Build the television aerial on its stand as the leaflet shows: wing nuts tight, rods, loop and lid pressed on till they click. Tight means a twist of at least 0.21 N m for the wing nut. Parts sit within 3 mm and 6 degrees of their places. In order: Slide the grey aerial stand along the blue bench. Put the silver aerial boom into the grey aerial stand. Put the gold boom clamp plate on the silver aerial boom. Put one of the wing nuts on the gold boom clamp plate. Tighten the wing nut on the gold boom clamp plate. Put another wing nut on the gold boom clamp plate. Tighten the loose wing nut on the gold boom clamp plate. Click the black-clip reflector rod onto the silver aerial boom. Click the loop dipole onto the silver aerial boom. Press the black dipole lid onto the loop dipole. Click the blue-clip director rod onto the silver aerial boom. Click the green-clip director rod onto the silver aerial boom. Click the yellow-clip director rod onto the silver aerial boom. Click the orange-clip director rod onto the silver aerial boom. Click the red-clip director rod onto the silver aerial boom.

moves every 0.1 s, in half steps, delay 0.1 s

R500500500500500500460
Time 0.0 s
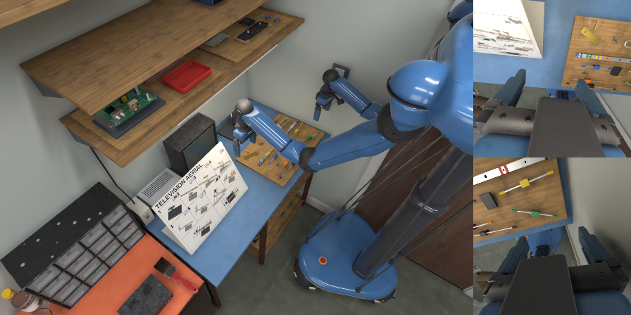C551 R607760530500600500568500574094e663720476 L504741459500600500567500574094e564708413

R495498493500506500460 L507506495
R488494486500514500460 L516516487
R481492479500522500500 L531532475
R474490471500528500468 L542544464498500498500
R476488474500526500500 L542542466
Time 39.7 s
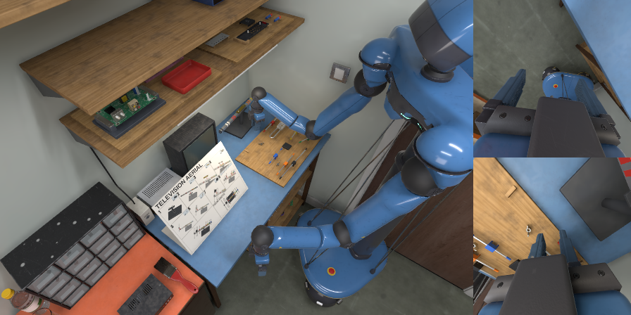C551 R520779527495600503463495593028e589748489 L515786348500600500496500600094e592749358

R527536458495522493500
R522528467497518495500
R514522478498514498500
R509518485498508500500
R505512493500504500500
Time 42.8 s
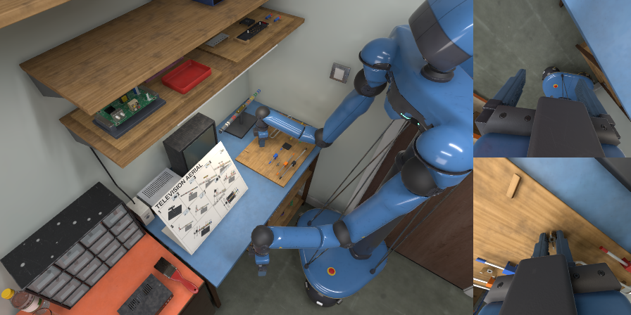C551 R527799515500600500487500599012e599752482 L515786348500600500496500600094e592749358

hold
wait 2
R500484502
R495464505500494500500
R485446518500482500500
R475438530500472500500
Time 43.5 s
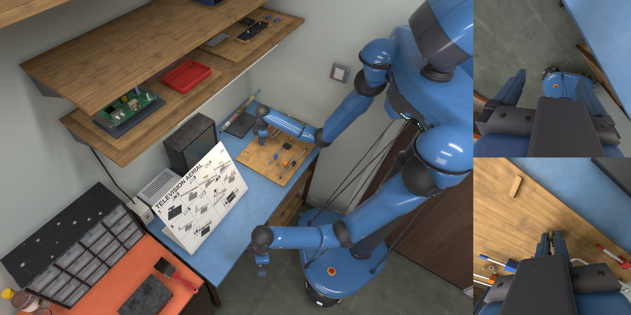C551 R526793516500600500483500599012e596751483 L515786348500600500496500600094e592749358

R467436541501466504500
R465442551503464507500
R466448557505464507500
R467452563507464505500
R469454566506464503500
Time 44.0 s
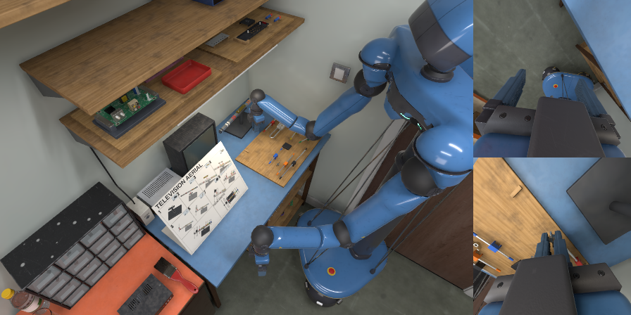C551 R518779527496600502455497589012e587747490 L515786348500600500496500600094e592749358

R469456568504466501500
R470460568503466496500
R472462570501464494500
R470466568499464494500
R469470564497468493500
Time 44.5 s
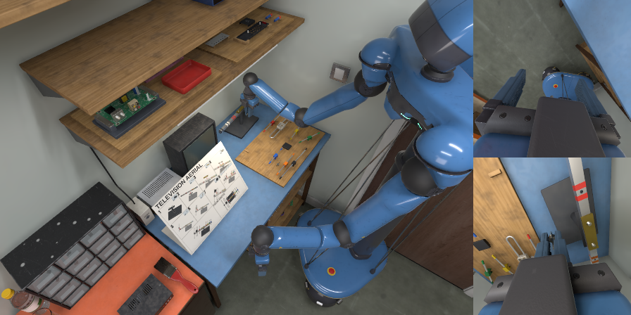C551 R510767546496600503427496569012e575735503 L515786348500600500496500600094e592749358

R471476554499472496500
R475486542498478498500
R481498529500484500500
R487506518500490500500
R494508509
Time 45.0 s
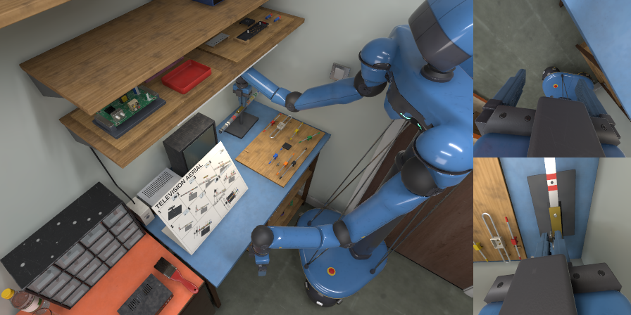C551 R502763561500600500412500548012e565720514 L515786348500600500496500600094e592749358

R497506504
hold
hold
hold
R507504509
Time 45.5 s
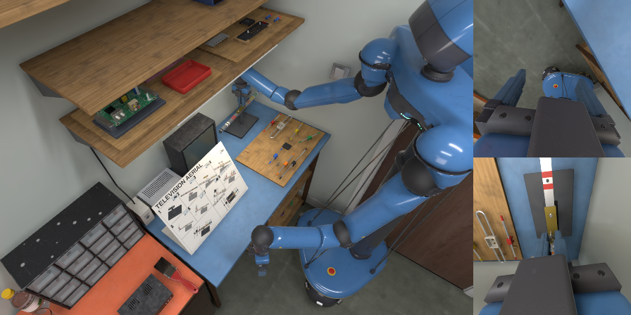C551 R502764561500600500412500548012e565720514 L515786348500600500496500600094e592749358

R511508520
R509510518
R505510507
R502510500
R500508500
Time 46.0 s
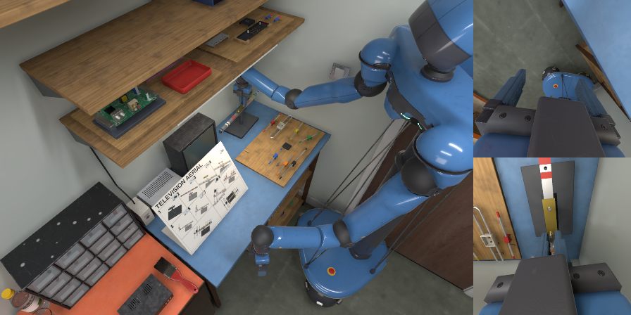C551 R503767564500600500412500548012e565720516 L515786348500600500496500600094e592749358

R500506500
hold
hold
R500502500500542500500
R500502500500586500500
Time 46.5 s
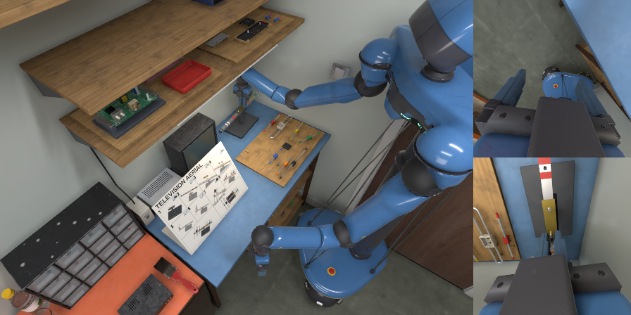C551 R503767564500600500414500551012e566720516 L515786347500600500496500600094e592749358

R500502500500602500500
R500502500500604500500
R500502500500602500500
R500502500500602500500
R500502500500602500500
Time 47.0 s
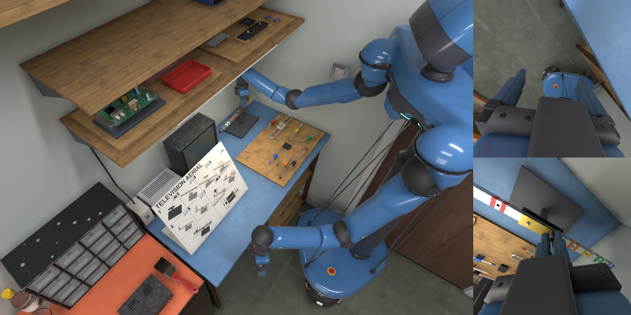C551 R503767564500600500493500600012e566720516 L516786347500600500496500600094e592749358

R500502502500602500500
R500502502500602500500
R500502502500604500500
R500502502500604500500
R500502502500602500500
